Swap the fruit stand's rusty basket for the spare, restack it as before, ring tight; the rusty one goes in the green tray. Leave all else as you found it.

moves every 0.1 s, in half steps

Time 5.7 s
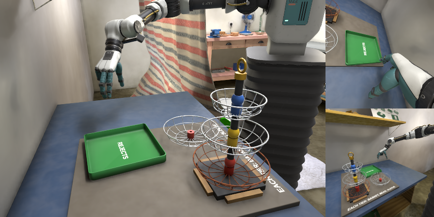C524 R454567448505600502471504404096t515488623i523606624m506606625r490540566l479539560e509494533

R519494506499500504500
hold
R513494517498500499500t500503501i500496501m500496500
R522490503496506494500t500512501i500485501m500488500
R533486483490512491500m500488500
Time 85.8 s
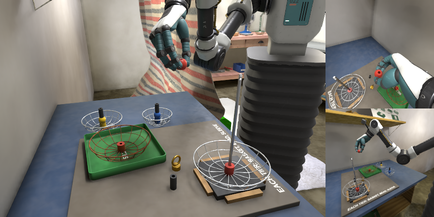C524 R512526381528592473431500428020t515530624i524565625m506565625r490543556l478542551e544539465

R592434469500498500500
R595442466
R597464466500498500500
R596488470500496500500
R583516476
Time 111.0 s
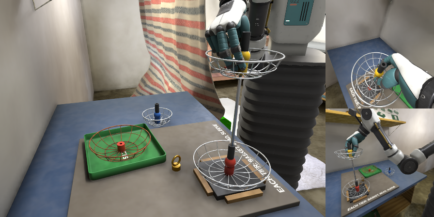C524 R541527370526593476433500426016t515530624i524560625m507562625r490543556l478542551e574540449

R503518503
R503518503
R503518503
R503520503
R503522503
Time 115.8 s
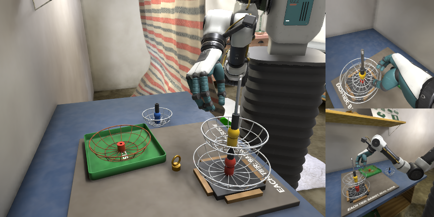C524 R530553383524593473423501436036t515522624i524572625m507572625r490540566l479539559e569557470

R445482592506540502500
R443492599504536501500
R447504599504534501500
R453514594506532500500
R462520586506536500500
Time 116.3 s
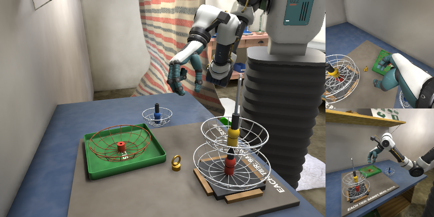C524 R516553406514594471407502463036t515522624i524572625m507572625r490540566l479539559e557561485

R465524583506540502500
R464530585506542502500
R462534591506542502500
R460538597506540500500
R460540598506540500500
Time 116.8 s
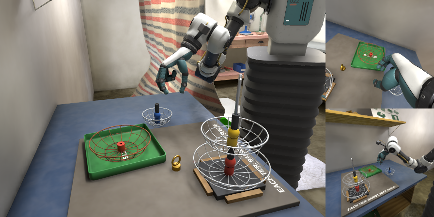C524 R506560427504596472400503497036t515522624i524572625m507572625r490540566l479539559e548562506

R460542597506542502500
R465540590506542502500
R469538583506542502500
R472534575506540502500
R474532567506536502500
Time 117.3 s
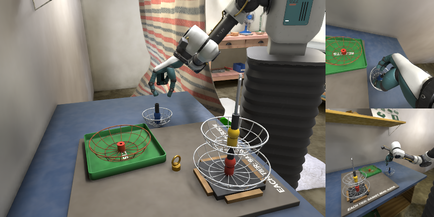C524 R497571447494597477405501531036t515522624i524572625m507572625r490540566l479539559e540556526

R475532563504530501500
R473536563504520501500
R478536554502512501500
R489530534
R498518514
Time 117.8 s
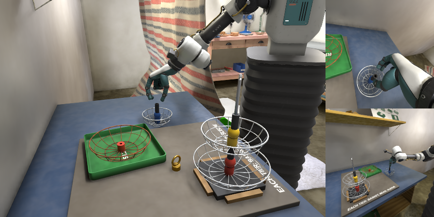C524 R491580460490598481411500546036t515522624i524572625m507572625r490540566l479539559e534547538

hold
hold
hold
hold
hold
hold
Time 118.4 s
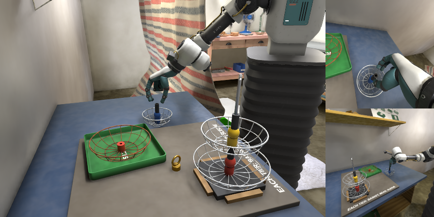C524 R491581459490598481411500546036t515522624i524572625m507572625r490540566l479539559e535548538

R501514504
R501532504
R503552503
R503562503
R503568503
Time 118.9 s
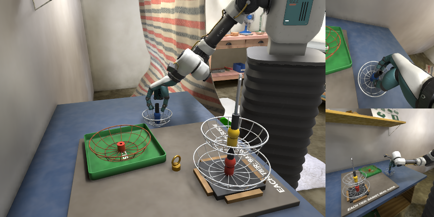C524 R492592459490598481411500546036t515522624i524572625m507572625r490540566l479539559e542555536

R501566503t500505500i500495500m500496500
R501550503
R501532504t500505500i500495500m500496500
Rt500504500i500495500m500496500
R503504505t500504500i500495500m500496500
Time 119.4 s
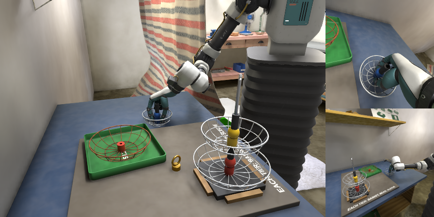C524 R491601459490598481411500546023t515528624i524565625m507566625r490540566l479539559e549560535

R503498503t500504500i500495500m500496500
Rt500504500i500495500m500496500
Rt500499500i500499500m500496500
Rt500502499i499498499m499500500
Rt501509498i499495499m499498499r500500499
Rt501516496i499493498m500496498r500500497l500500497
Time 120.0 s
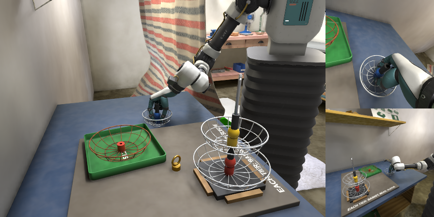C524 R492601459490598481411500546018t515529624i524562626m506563625r490540566l479539559e550560535

Rt501516495i499492497m500494497
Rt501515495i498491497m500493497r500500497l501500497
Rr500500497l501501498
Rt502511497i499492498m500495498l501501498
Ri499492498r500500497l500500498
R501498504l500500498
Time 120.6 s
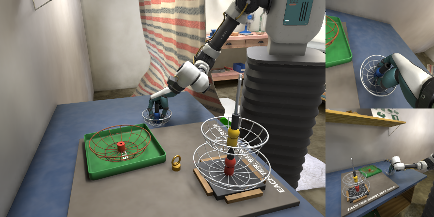C524 R492602459490598481411500546016t515531624i525562626m506562625r490540561l479540554e550560535

Rr500501497l500500498
hold
R501496504r500501498l500501498
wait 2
R501498503r499501499l500501499
R501494503500500500500
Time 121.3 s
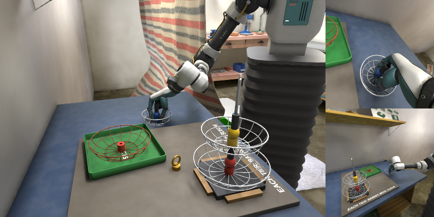C524 R491601459490598481411500546016t515531624i524562626m506562625r490541557l478541551e549560535

R502480501503500497500
R501462496506498496500r500502499
R503442478505496497500
R507426458502492501500t502513496i498492497
R508418442500484500500t502514496i498491497m500494498
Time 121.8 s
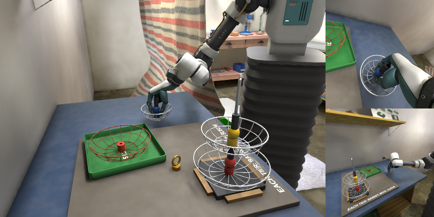C524 R492592455492598483410500543016t515531624i524562626m506562625r490543556l478542550e546560529

R508416435500474500500t502516496i498490497m500493498
R508414429500466500500t502517495
R509412425499464502500
R511412421499466502500i498489496
R511412420500468500500
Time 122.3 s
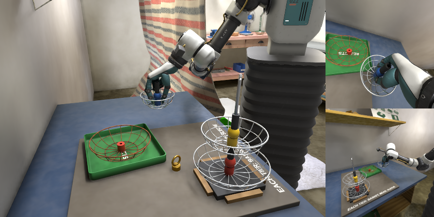C524 R494571436496598482402500518015t515531624i525561626m506562625r490543556l478542550e545560511

R511412420500470500500
R513410420498470499500
R519412420500470500500
R523416421499470502500
R530416419499468502500
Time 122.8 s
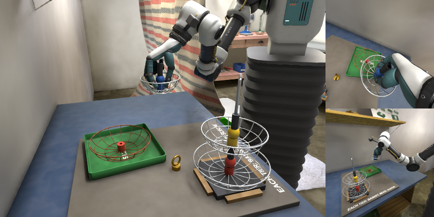C524 R497550416501598482400500493015t514531624i525561626m506562625r490543556l478542550e548555483

R536418421498466499500
R542420423498468499500t504517495m499493497
R550422424500470500500
R559424427499472502500
R569428430499474502500
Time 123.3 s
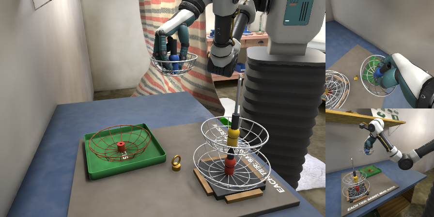C524 R508531396506598483406500466015t515531624i525561626m506562625r490543556l478542550e556543459

R576436434498474499500
R584440437500472500500
R589448440500468500500
R591456441500466500500
R587472444498466499500
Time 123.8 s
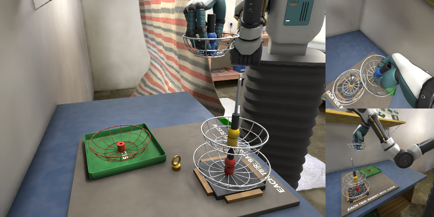C524 R528517379510598486417500444015t515531624i525561626m505562625r490543556l478542550e571531444

R579488450498466499500
R560516465498470499500
R539536477500476500500
R520542490500486500500
R509532497
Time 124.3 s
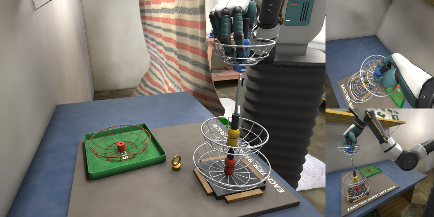C524 R541521370513598488432500427015t515531624i525561626m505562625r490543556l478542550e579531443

R505516504
hold
hold
hold
hold
Rt502517494i497489496m501494497
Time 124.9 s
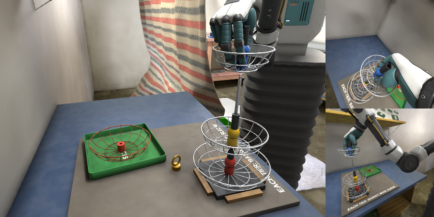C524 R541524370514598488432500426015t515531624i525561626m505562625r490543556l478542550e579533444

R503500503
R506504502499500502500
R508510502
R508512502
R505514504
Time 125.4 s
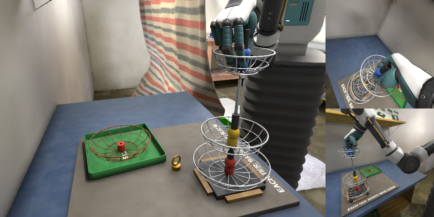C524 R541526370513598488432500426015t515531624i524561626m507562624r490543556l478542550e580535445

R503514503
R503518503
R503518503
R503518503
R503518503
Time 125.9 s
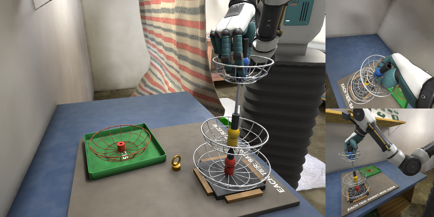C524 R541530370513598488432500426015t515531624i524561626m507562624r490543556l478542550e581538447

R503518503
R501520503
R501522503
R503522503
R503520503
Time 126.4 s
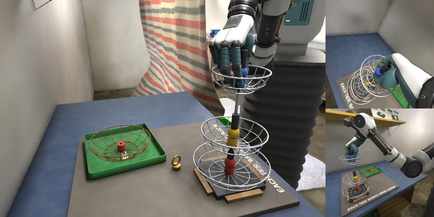C524 R541536370513598488432500426015t515531624i524561625m507562624r490543556l478542550e581541449

R503512503
hold
hold
hold
R504502501
R504508501
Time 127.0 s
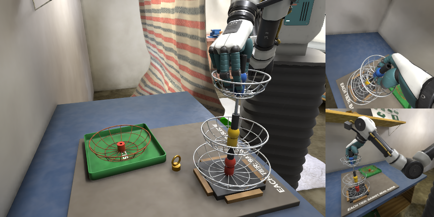C524 R541538370513598487432500426015t515531624i524561625m507562624r490543556l478542550e582542450

R504516501
R503518503
R503520503
R503522503
R503532503
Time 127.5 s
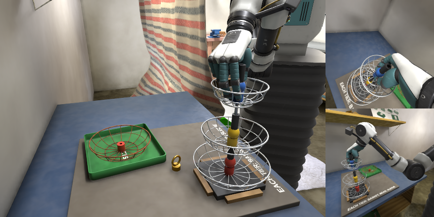C524 R541544370513598487432500426015t515531624i524561625m507562624r490543556l478542550e582545452

R503540503
R503538503
R503524503t501513496i498492497m500496498
Rt500504499i499497499m500499500
Rt500499500i500501500m500501500
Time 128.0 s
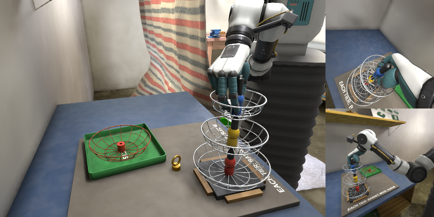C524 R541551370513598487432500426017t515530624i524562626m507562625r490543556l478542550e583548455

R504498501t500497500i500503500m500503500
Rt500495500i500505500m500505500
Rt500494500i500508500m500508500r500498504l500498504
Rt500496500i500506500m500505501l500499503
Ri500503500r500498507l501498506
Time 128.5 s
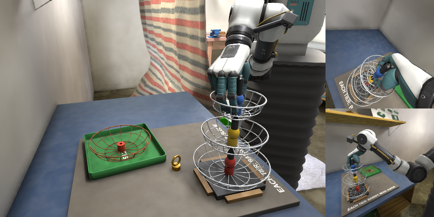C524 R541551370513598487432500426031t515524624i524570626m507570625r490541559l478541554e583548455

Rr500500504l501499502
Rr500500502l500500502
Rr500500502l500500502
hold
Rr500500502
Rr500500502l500500502
R503498503
hold
R505498504l501500501
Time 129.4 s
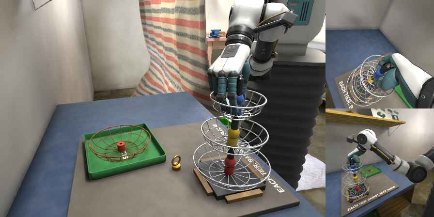C524 R541551370513598487432500426032t515524624i524570626m507570625r490541566l478540559e583548455

hold
hold
hold
R503474503t500498500i499501500m500502500
R500450506
R489426515i500501500
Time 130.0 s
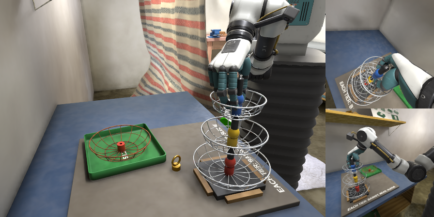C524 R541546371513598487432499426034t515522624i523571626m507571625r490541566l479540560e583546453

R474424527500498500500
R454438533501488503500
R436464536503478505500
R424500532503472505500
R422528525503470505500
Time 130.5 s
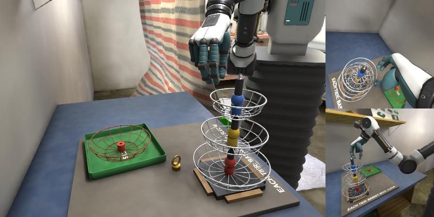C524 R529535378512599490442499419035t514522624i524571626m507572625r490541566l479540560e567543454

R429554517502468507500
R439570512501464509500
R449586507503464509500
R455596504501464509500
R463600503502468507500
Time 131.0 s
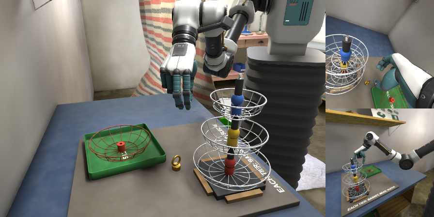C524 R513554380507600496469499405035t514522624i524571626m507572625r490541566l479540560e551546466

R473602504502468507500
R484602503501466509500
R491600503501464509500
R497590503501468509500
R501576504502474507500
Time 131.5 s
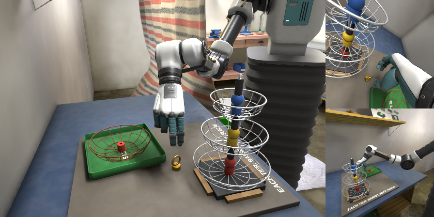C524 R507579380502600500497500400035t514522624i524571626m507572625r490541566l479540560e549549471

R505552504501484504500
R505528504
R503510503
hold
hold
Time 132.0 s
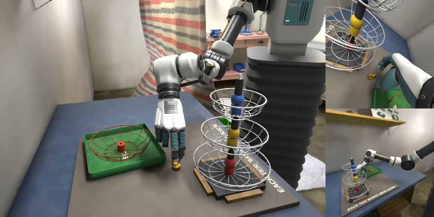C524 R507587380500600500504500400035t514522624i524571626m507572625r490541566l479540560e550549471

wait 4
R503496503
hold
hold
hold
R503512503
R503530503
R504548506
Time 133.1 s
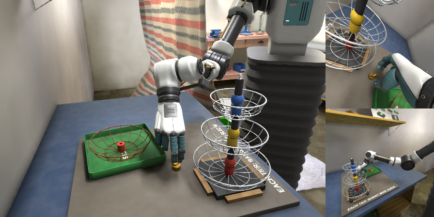C524 R507591380500600500504500400035t514522624i524571626m507572625r490541566l479540560e550549471

R504552506t501505500i500494500m500495500
R504544506
R504528506t500505500i500494500m500494500
R503512505t500504500i500494500m500494500
Rt500504500i500494500m500494500
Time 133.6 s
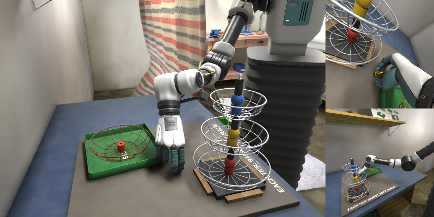C524 R507599380500600500504500400021t515527624i524563626m507564626r490541566l479540560e551550471

Rt500501500i500496500m500494500
Rm500499499
Rt501508498i499495498m499497498r500500499l500500499
Rt501516496i498493497m499495497r500500497l500500497
Rt502519494i498491497m499493497
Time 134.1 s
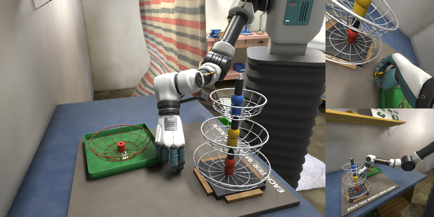C524 R507599380500600500504500400018t515528624i524561625m506562625r490541564l479540558e551550471

R504486506t502518495m500493497r500500497l501500497
R505468504500498500500m500492497r500500497l501501498
R503442503500496500500i498490497l501501498
R503416503500494500500r500500497l500500498
R506394502500490500500
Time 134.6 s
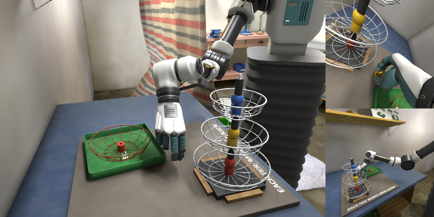C524 R507587380500600500508500400018t515529624i524562626m506561625r490541560l479540554e550549471

R508384501500488500500r500501497l500500498
R510380501500488500500
R510378501500486500500m500493497r500501498l500501498
R515380499500486500500
R520380496500488500500t501517495r499501498
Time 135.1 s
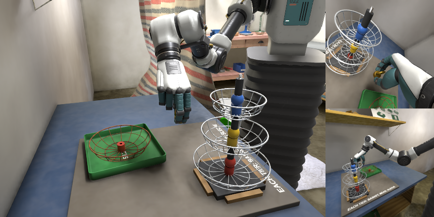C524 R509558379499600500519500402018t515529624i524562626m506561625r490542557l478541552e545541466

R525382495501492498500
R532384493501492498500l500501499
R541388490500490500500
R550392487500490500500
R562398484500488500500
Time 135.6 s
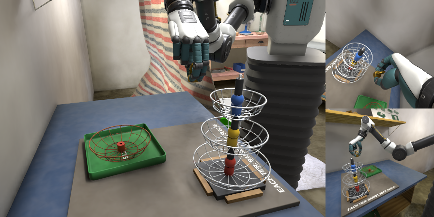C524 R518531376500600500527500404018t515529624i524562626m506562625r490542556l478542551e546529455

R576408480500488500500
R586432480500488500500
R597462481500488500500
R589496485500490500500
R568522491500492500500
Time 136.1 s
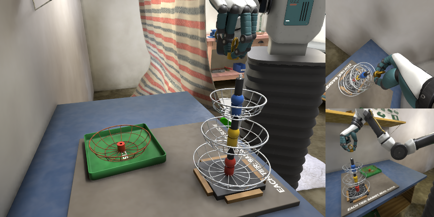C524 R538521370499600500536500407018t515529624i524562626m506562625r490542556l478542551e558523445

R539536496501494498500
R516534501
R506522502
hold
R505500504
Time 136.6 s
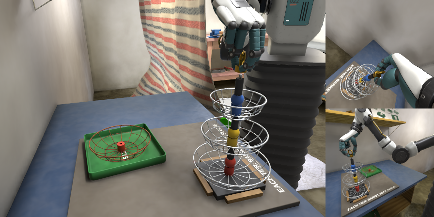C524 R541527370500600500538500408018t515529624i524562626m506562625r490542556l478542551e561528446

hold
hold
hold
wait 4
R503500503498498499500
R503504505497498495500
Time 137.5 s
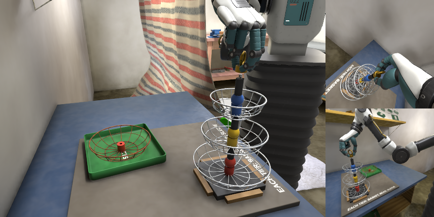C524 R542527370500600500538500408018t515529624i524562626m506562625r490542556l478542551e561528446

R503508505498500493500
R503510505
R503510503
R503510503
R503508503
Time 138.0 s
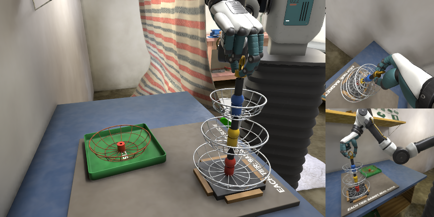C524 R541529370504600499538498408018t515529624i524562626m506561625r490542556l478542551e560530448

R503510503
R503498503
hold
Ri499489496m500495498r500501500
hold
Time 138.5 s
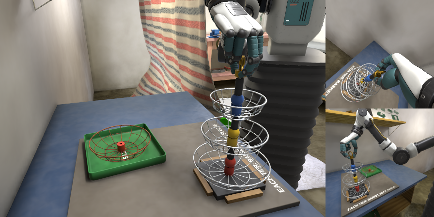C524 R541530370504600500538498408017t514529624i524561626m506561625r490543556l478542551e560530448

hold
hold
R505494504500526500500
R505496504500554500500
R505500504500580500500t503511497i498493498m500497499
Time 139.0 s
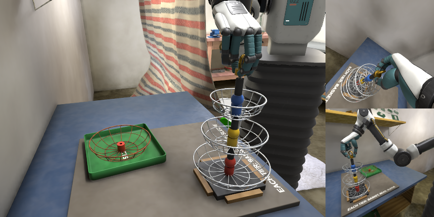C524 R541529370504600498516498401016t513530624i525561625m506561625r490543556l478542551e563532448

R503500503500592500500t504513496i498492497m500496499
R503500503500600500500t504515496i498491497
R504498501499600502500t503516495i498489496m499494498
R506498502501600503500
R505500504501600503500t503516495
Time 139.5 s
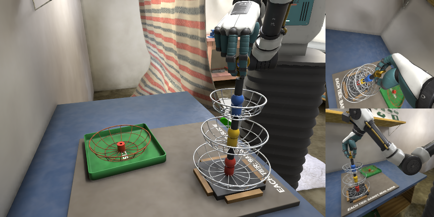C524 R541530370502600496437498422016t514530624i525561625m506561625r490543556l478542551e582535445

R503498503501600503500m500495498
R503500503502600501500
R504498501502596501500
R504498501499588502500t503512497i498492498m500496499
R503498503499556502500t501504499i499497499m500499499
